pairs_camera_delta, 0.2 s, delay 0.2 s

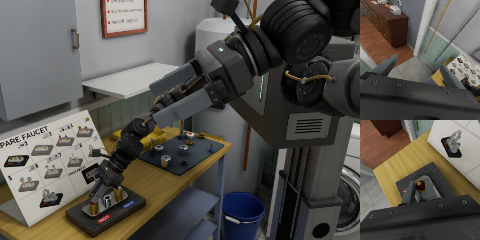R -294 262 1125, -58 81 -3, -51 -34 79, 24. L -27 -27 469, -88 46 9, -12 -41 91, 110. Base. Camera 758, 2 -93 -37

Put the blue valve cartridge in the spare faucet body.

R: position x=+20 y=-16 z=+13 rotation rx=-0.1 ry=+1.5 rz=+0.6 grip=+11 | L: position x=+0 y=+0 z=+0 | base forward=+0 left=+0 turn_left=+0.0
